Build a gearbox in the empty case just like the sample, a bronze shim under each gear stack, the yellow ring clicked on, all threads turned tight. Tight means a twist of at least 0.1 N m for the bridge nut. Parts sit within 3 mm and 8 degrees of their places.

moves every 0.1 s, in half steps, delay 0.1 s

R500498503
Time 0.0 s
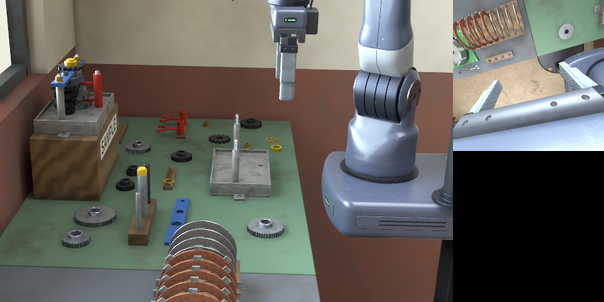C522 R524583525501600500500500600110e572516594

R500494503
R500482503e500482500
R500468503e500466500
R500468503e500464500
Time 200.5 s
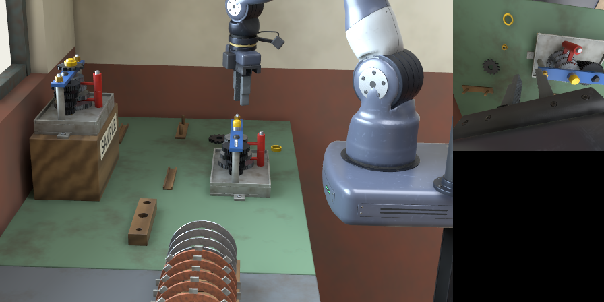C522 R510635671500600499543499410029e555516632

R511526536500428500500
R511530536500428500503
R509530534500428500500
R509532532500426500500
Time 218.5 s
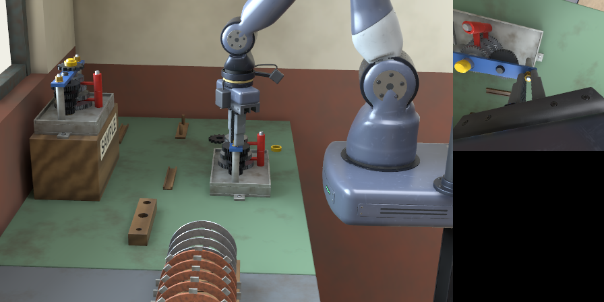C522 R507641618500600500538500408012e555513612

R500500500500524500500
hold
R502498501500492500500
R502498501500454500500
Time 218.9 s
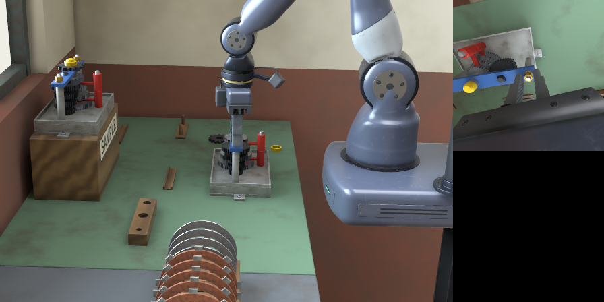C522 R507641618500600500510500401021e555513612

R500500500500414500500
R500500500500398500500
R500500500500394500500
R502500501500394500500
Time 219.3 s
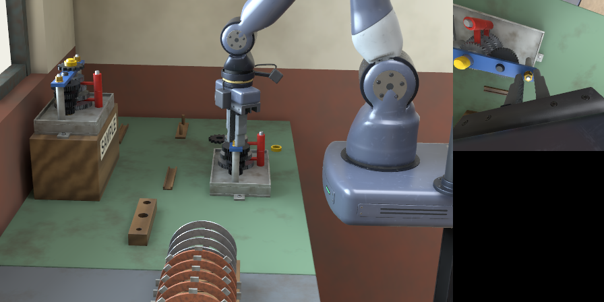C522 R507641618500600500559500420021e555513612

R502500501500394500500
R502498501500394500500
R502498501500392500500
R502500501501394498500
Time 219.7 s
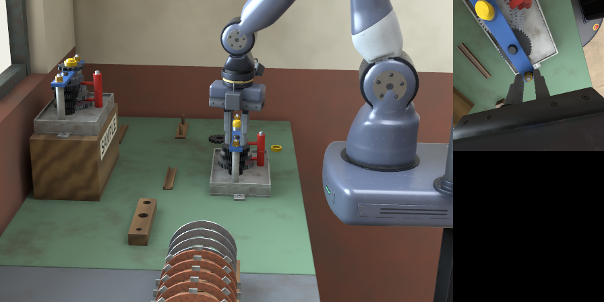C522 R507641618500600500597500477021e555513612

R500500500501394498500
R500500500500394500500
R502500501500392500500
R502500501500394500500
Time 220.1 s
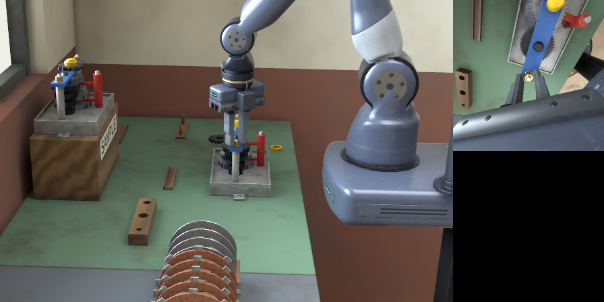C522 R507641618501600500584500555021e555513612

R500498500500394500500
R500498500500394500500
R500500500500394500500
R500500503501392498500
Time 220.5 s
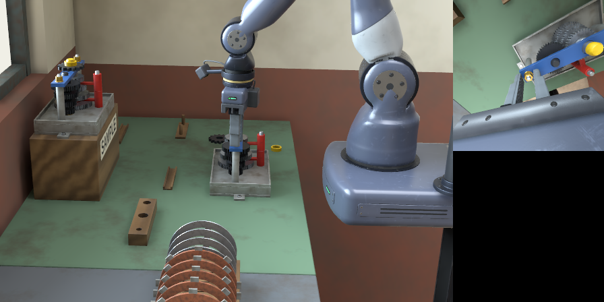C522 R507641618500600500509500600021e555513612

R500500503501394498500
R500500500500394500500
R500500500500394500500
R502498501500394500500
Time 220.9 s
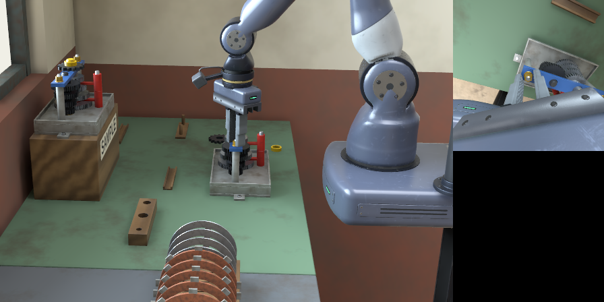C522 R507641618500600500434500575021e555513612

R502498501500394500500
R502500501502394501500
R500500500502394501500
R500500500500396500500
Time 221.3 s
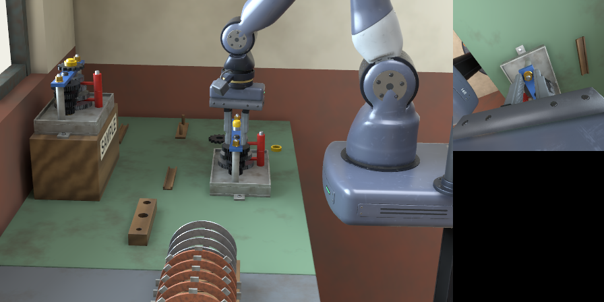C522 R507641618500600500400500504021e555513612

R502500501500400500500
R502500501500438500500
R500498500500478500500
R500498500
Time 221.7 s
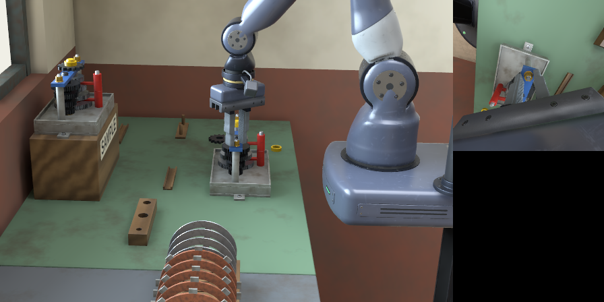C522 R507641618500600500419500442021e555513612

R502500501500500500486
R502500501
hold
hold
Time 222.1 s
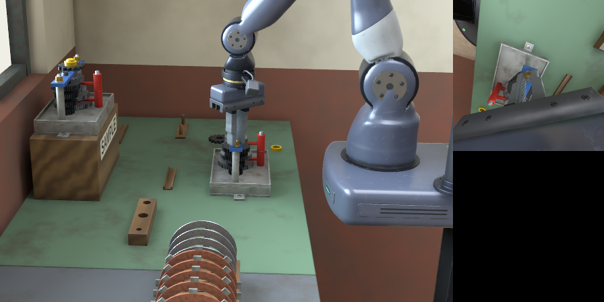C522 R507641618500600500420500440013e555513612

hold
hold
R500500500500546500500
R500500500500590500500
R500500500500606500500
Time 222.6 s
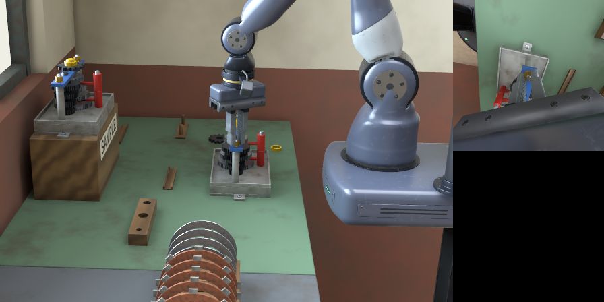C522 R507641618500600500408500461012e555513612

R500500500500606500500
R500500500499606502500
R500500500499608502500
R500500500499606502500
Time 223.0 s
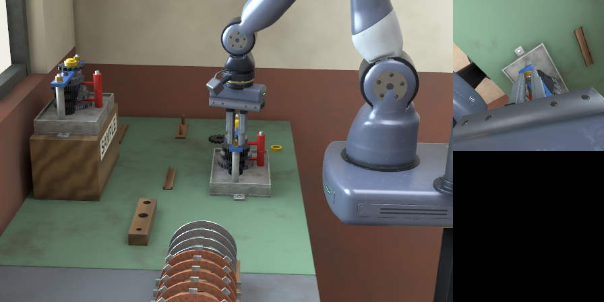C522 R507641618500600500408500539012e555513612

R500500500499606502500
R500500500499606502500
R500500500499608502500
R500500500499608502500
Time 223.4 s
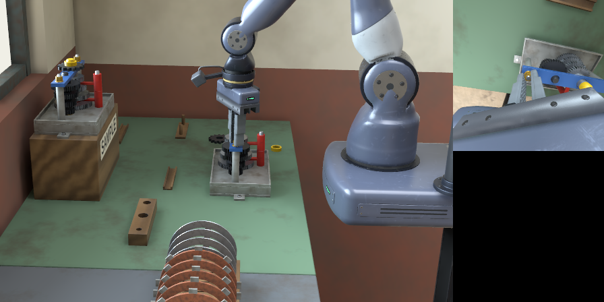C522 R507641618500600500464500593012e555513612

R500500500499606502500
R500500500499606502500
R499500502499608502500
R499500502499606502500
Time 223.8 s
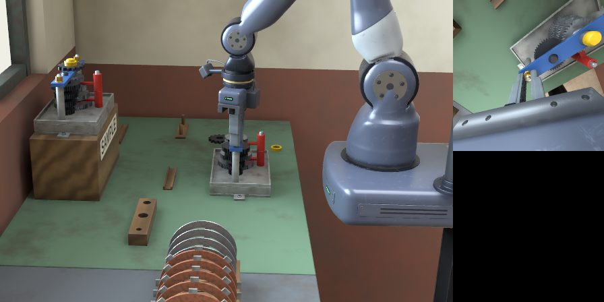C522 R507641618500600500542500591012e555513612

R499500502499606502500
R499500502499606502500
R499500502499608502500
R499500502499606502500
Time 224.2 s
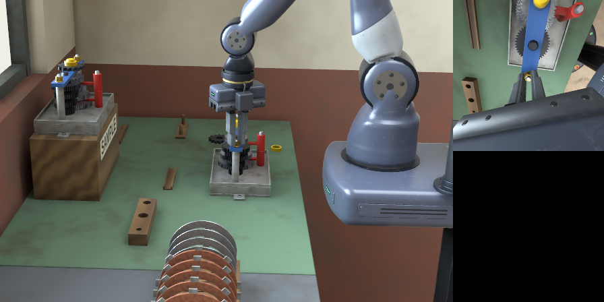C522 R507641618501600500595499531012e555513612

R499500502499604502500
R499500502499606502500
R500500500500606500500
R502500501500606500500
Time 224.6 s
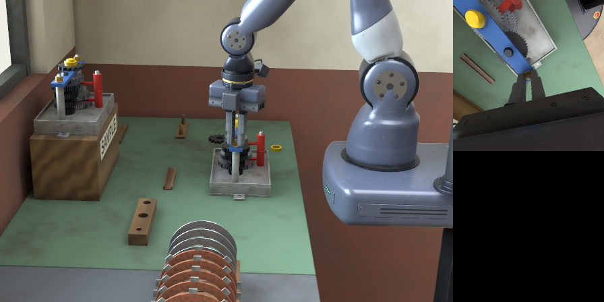C522 R507641618500600500589499454012e555513612

R502500501500608500500
R502500501500606500500
R502500501499600502510
R502500501500560500509
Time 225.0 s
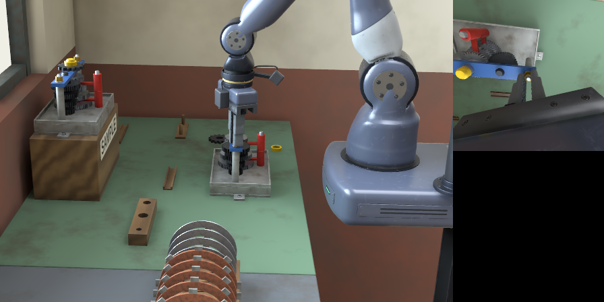C522 R507641618500600500529500404013e555513612

R500500500500520500500
hold
R502500501500492500500
R502500501500456500500
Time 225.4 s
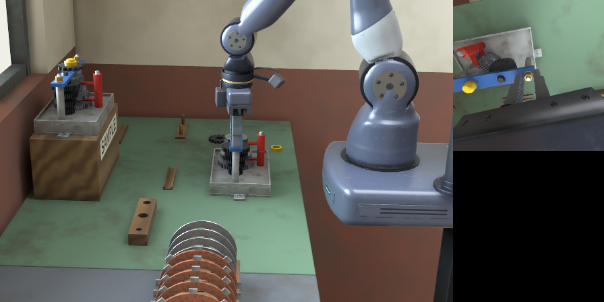C522 R507641618500600500512500401021e555513612

R502498501500418500500
R500498500502402501500
R500500500502396501500
R502500501501396498500
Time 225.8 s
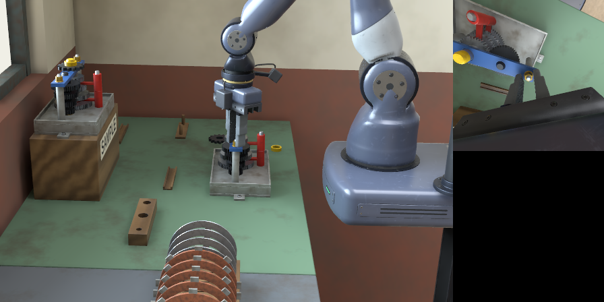C522 R507641618500600500566500425021e555513612

R502500501501396498500
R500500500500398500500
R502500501500396500500
R502498501500398500500
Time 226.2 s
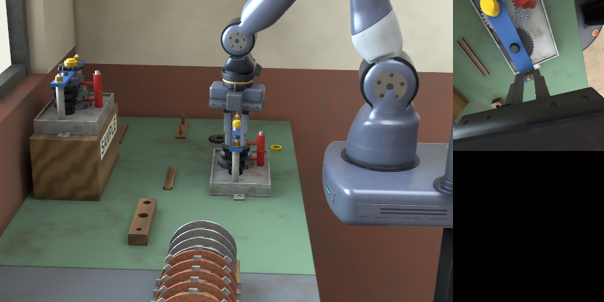C522 R507641618500600500600500494021e555513612

R502498501501396498500
R500500500501396498500
R500500500500396500500
R502500501500396500500
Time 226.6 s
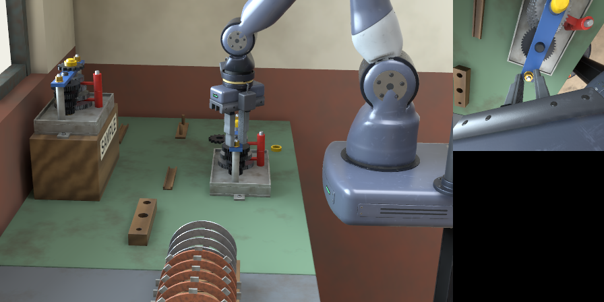C522 R507641618500600500575500566021e555513612

R502500501501396498500
R500500500501396498500
R500498500500406500500
R502498501500442500500
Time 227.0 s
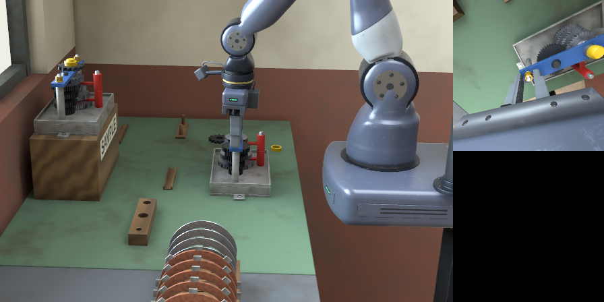C522 R507641618500600500506500600021e555513612

R502500501500478500500
hold
R500500500500502500487
hold
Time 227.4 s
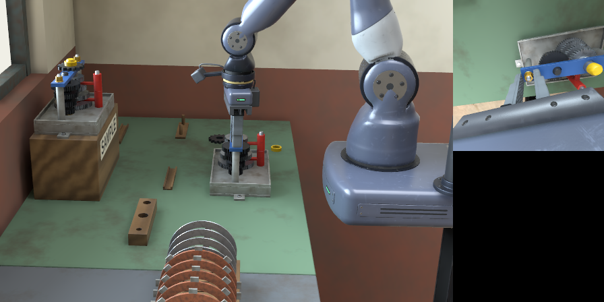C522 R507641618500600500489500599021e555513612

R500498503500500500500
hold
R502498501500508500500
R502500501500542500500
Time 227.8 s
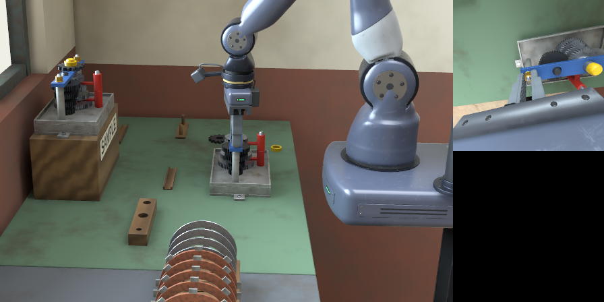C522 R507641618500600500489500599012e555513612

R502500501500578500500
R500500500500596500500
R500500500499600502500
R500500500499598502490
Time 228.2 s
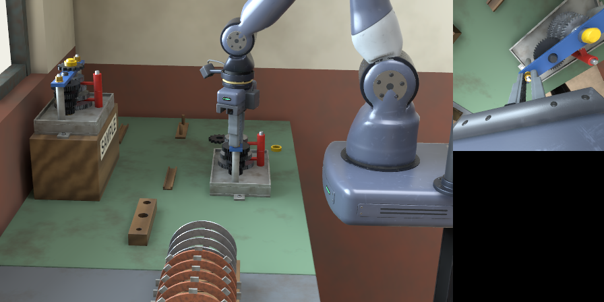C522 R507641618500600500546499589012e554513612

R500500500499600502500
R500500500499600502500
R500500500499600502500
R500500500499600502500
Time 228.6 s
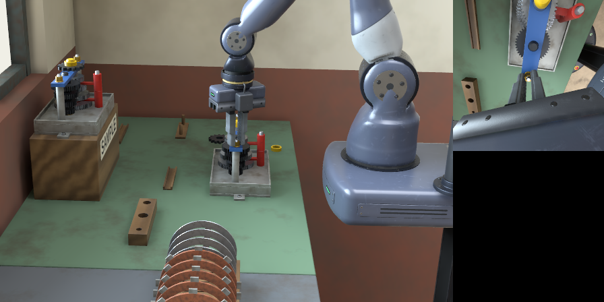C522 R507641618501600500595499533012e554513612

R500500500499600502500
R500500500499600502500
R500500500499600502500
R500500500499598502500
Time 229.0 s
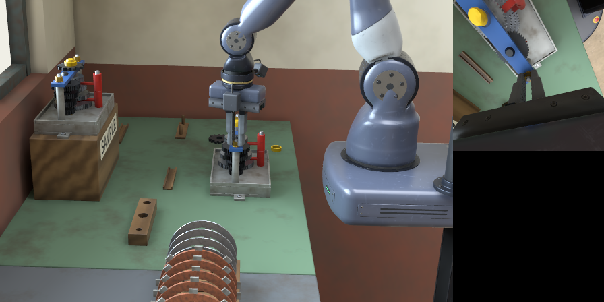C522 R507641618501600500591499458012e554513612

R500500500500594503500
R500500500500582503500
R500500500499566502500
R500500500499558502500
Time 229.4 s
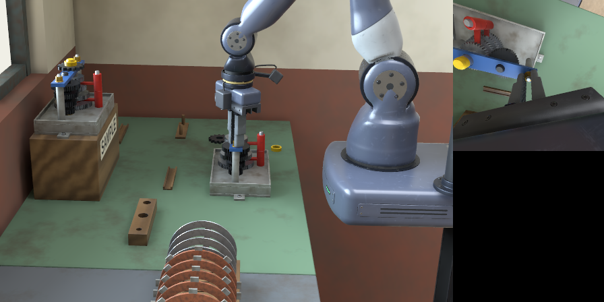C522 R507641618500600500547500412012e554513612

R500500500500550500500
R500500500500532500500
hold
hold
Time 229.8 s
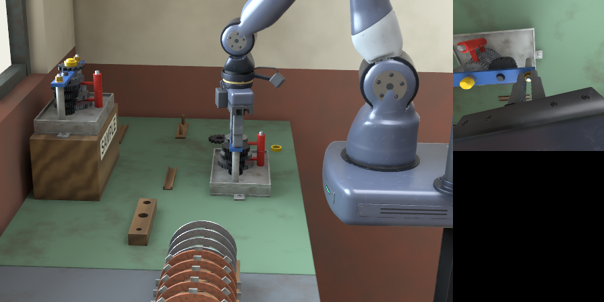C522 R507641618500600500520500402012e554513612

R500500500500502500510
hold
hold
hold
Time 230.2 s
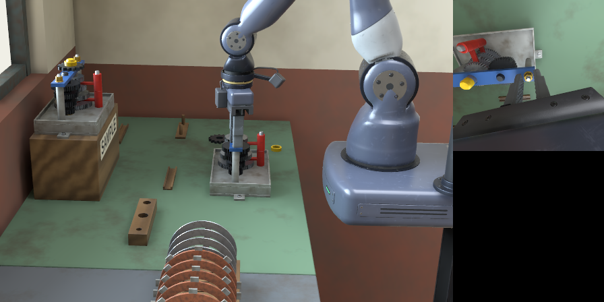C522 R507641618501600500519500402022e554513612

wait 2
R502484501
R499470504502500501505
R495462516
R488460536500500500510
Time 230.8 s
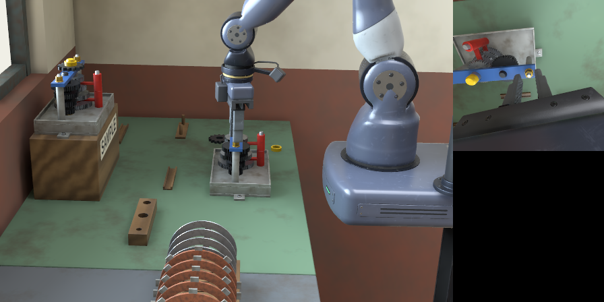C522 R506637619500600500519500402027e557512611

R478470563
R471484586500498500509
R470498597
R472506601500498500508
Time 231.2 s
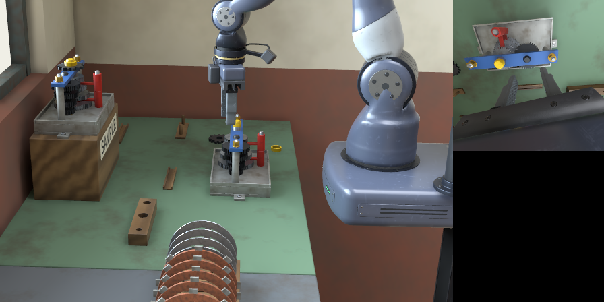C522 R501632633500600500520500402045e558512615

R475512604
R479514602503498500509
R483518602503498500500
R489520602500498500509
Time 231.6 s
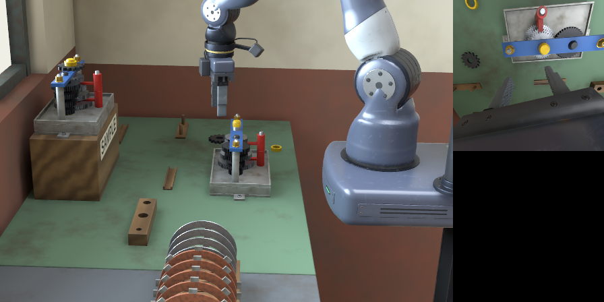C522 R496635656500600500521500402061e550516625

R494524601500498500500
R499526602
R503532600502498501500
R505540596
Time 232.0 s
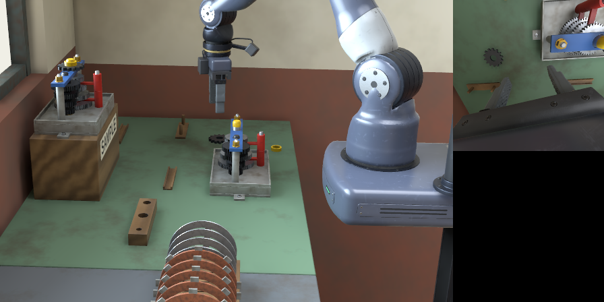C522 R495640678500600499522499402070e544522638

R506548589503498500500
R508558583503498500503
R506568565
R505572546
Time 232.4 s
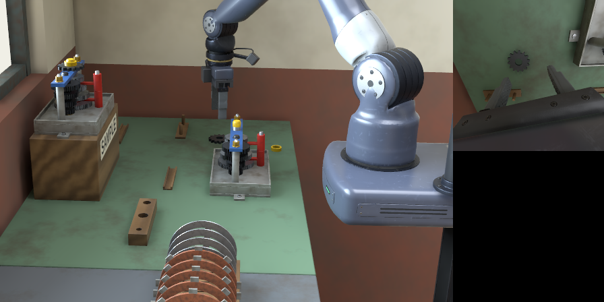C522 R496652697500600499523499403073e539532652

R504558525
R501538508502498501500
R501518498
R501504498500500500500
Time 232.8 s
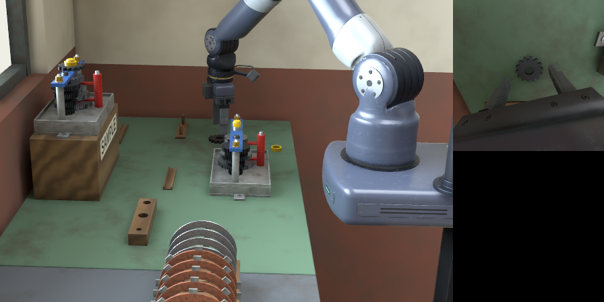C522 R497663702500600500524500403073e535541660

hold
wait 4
R500498497
hold
hold
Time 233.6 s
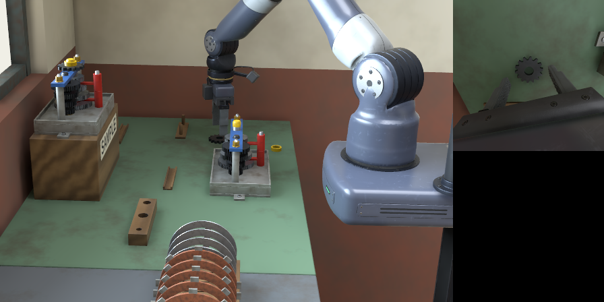C522 R497663702500600500524500403073e535541660

hold
R501514498500496500493
R501528498500492500488
R501532498
R501528498
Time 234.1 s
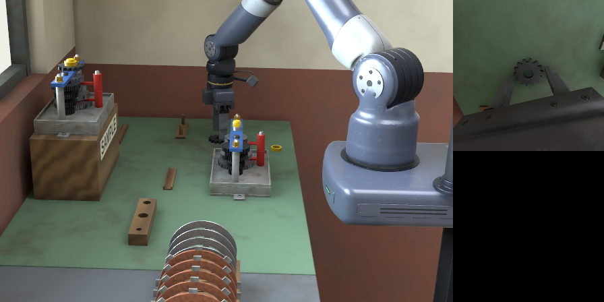C522 R497667702500600500527500404061e534543661

R501516498
R502504501
hold
R501498498500500500485
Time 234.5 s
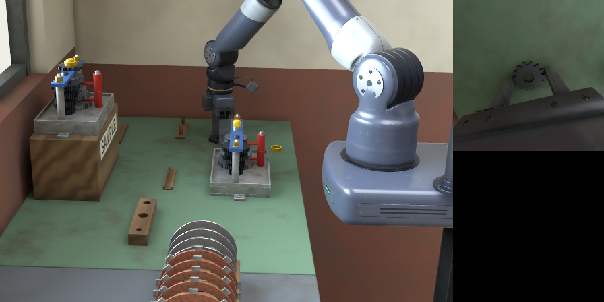C522 R497670702500600500527500404061e533545662

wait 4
R501500498500500500492
hold
hold
R501486498500496500500
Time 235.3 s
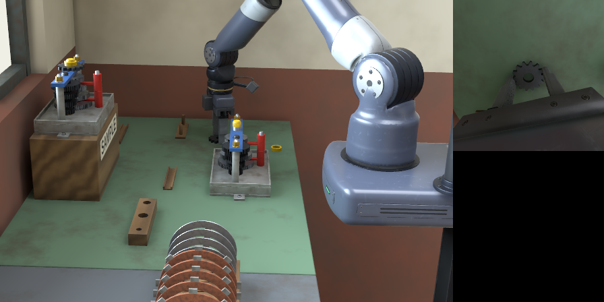C522 R497670702500600500527500404051e533545662

R502470497500490500500
R503448492500480500500
R505434484500470500500
R506430472500466500500
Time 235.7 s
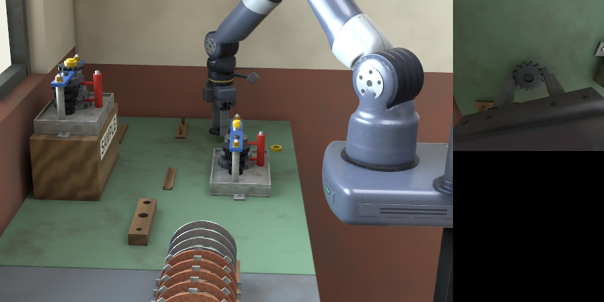C522 R497662700500600500538500408051e535541660

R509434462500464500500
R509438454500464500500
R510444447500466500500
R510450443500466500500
